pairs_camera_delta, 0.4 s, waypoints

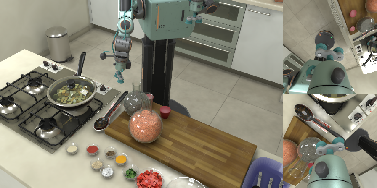R -109 -75 1383, -14 79 59, -38 -60 71, 40. L 238 -326 1287, -1 77 64, -98 13 -17, 40. Camera 999, 1 -77 -64

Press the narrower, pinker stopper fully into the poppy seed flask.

R: position x=+139 y=+32 z=+42 rotation rx=+3.1 ry=+4.5 rz=-5.4 | L: position x=+0 y=+0 z=+0
